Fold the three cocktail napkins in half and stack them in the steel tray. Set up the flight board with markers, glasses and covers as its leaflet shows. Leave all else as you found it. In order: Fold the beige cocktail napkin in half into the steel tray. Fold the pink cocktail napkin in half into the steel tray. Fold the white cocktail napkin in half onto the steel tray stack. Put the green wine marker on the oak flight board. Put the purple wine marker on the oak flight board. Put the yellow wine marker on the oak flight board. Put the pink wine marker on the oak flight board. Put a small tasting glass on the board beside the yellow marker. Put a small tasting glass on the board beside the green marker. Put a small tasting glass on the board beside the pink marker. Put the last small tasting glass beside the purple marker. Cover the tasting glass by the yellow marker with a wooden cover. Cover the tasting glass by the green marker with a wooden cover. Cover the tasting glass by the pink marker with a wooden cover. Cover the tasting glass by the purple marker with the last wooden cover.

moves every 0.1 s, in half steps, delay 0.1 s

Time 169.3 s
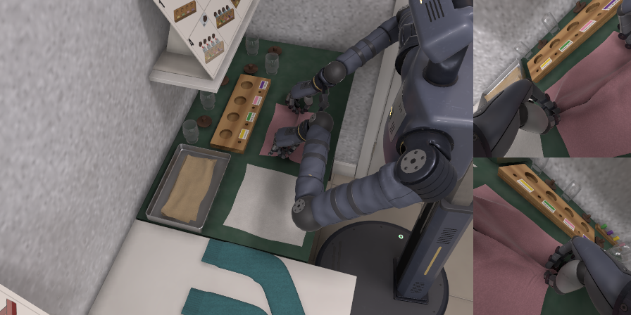C552 R536840565499600500403499525009t515536623i521554624m504567625r487557621l473559609e627769600 L522835515498600501593502462000t515463624i521450625m504448624r487453622l472410609e531790426

Rt500503500i500498500m500496500r500498500l500498500
Ri500498500m500495500
Rt500503499r500498500l500498500
Ri500497499m500494499r500498500l500498500
Rt500503499l500498500
hold
Rr500499500
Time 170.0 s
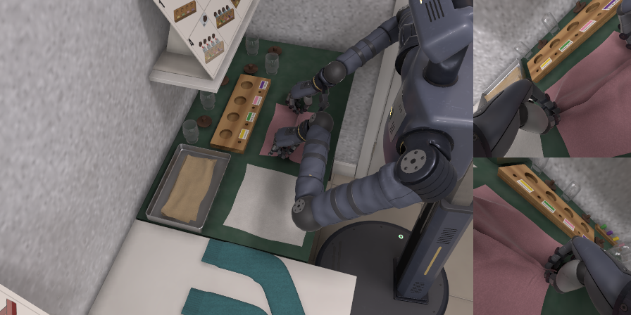C552 R536840565499600501403499525005t515538622i521553624m504564625r487554621l473556609e627769600 L522835515498600501593502462000t515463624i521450625m504448624r487453622l472410609e531790426

hold
R504506498i499497499
R504502498
R504498500
R502494500500502500500t501503499i500496499m500498500l500499500 L500498500
R498488500t501504499r500499500
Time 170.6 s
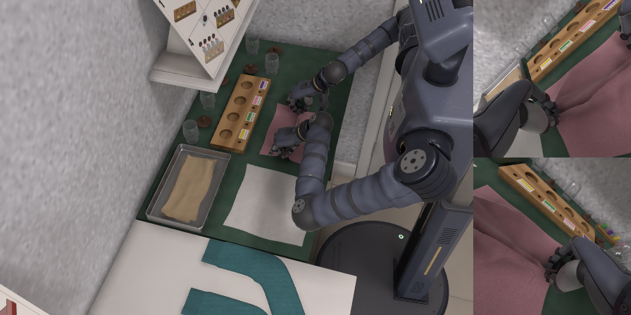C552 R537840565500600500403500525004t515538623i520553624m504561624r487553621l473556609e627769600 L522835515498600501593502462000t515463624i521450625m504448624r487453622l472410609e531790426

R498484500i500496499m500499500 L500498498
R496482500i500496499m500499500l500499500 L500496498
R498484500500500502500m500499500r500499500 L500496500502500502500
R498482500t501505499i500495499m500499500 L500492500
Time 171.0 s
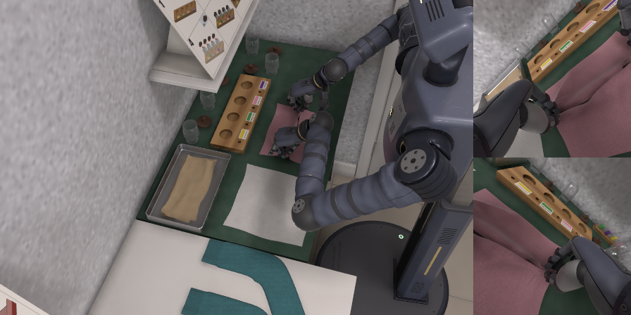C552 R536837565500600500403500526003t515538623i521552625m504560624r487552621l473555609e626768601 L522834515498600501593502462000t515463624i521450625m504448624r487453622l472410609e531790425

R500482500500500504500m500499500l500499500 L500490498502500502500
R500482500m500499500r500499500 L500488498502498504500
R500484500502500504500t501506498i499495498m500498500l500498500 L500488500
R500484500i499494498r500498500 L500488502500500502500
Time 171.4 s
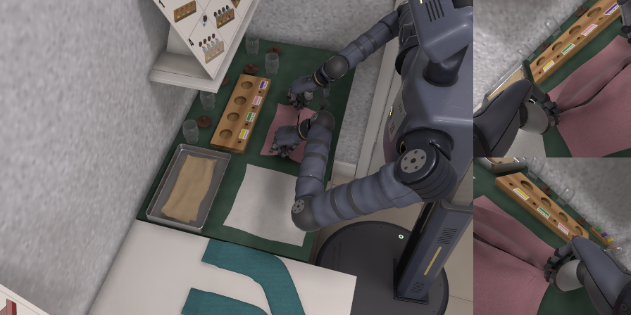C552 R536833565497600500404497526002t515538623i521552625m504559624r487552621l472553609e627765602 L522832515496600502593505463000t515463624i521450625m504448624r487453622l472410609e531790425

R502488500502500504500 L500488500500500502500
R502490500t501507498 L500492500502500502500
R500492500 L500494500
hold
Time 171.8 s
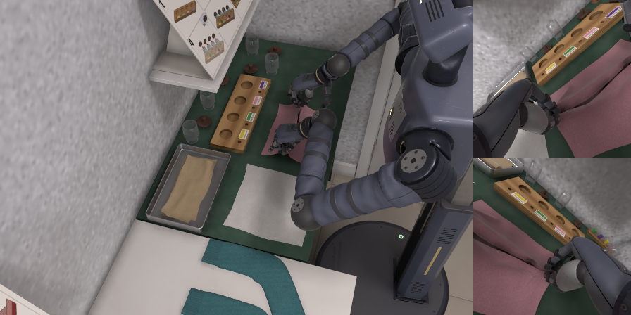C552 R536830565495600501404494526001t515538623i521551625m504557624r487550621l472552609e627763603 L522830515494600502593506463000t515463624i521450625m504448624r487453622l472410609e531789426

Rm500499500
Rl500499500
hold
Ri499494498r500499500
R500496498 L500496498500500502500
R500492498500500502500 L498492498
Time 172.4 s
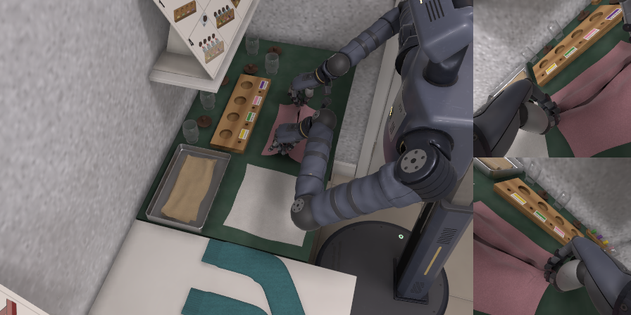C552 R536830565495600501404494526001t515538623i521551625m504556624r487550621l472551609e627763603 L522830515494600503593507463000t515463624i521450625m504448624r487453622l472410609e531789425

R500486500502500504500t501508498 L498486500500500502500
R500482500502498504500 L498482500502500504500
R498478500502498504500i500493498 L498478500502498504500
R498472500501498506500m500499500 L496474500502498504500
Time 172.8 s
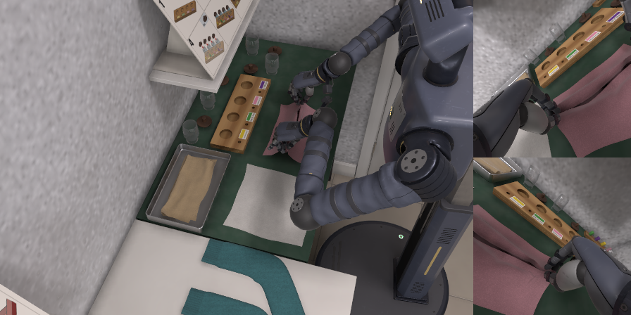C552 R536827565492600502404492526001t515538624i520551626m504556624r487549621l472551609e627760604 L521827515492600503593509463000t515463624i521450625m504448624r487453622l472410609e530788426

R498470500501498506500r500499500l500499500 L496470500501498506500
R496470500501498506500t501509497i499492497m500498500 L496470498503500506500e488486503
R494470497501498506500 L494470497503500506500
R492472495503498506500r500499500l500499500 L491472495501498506500
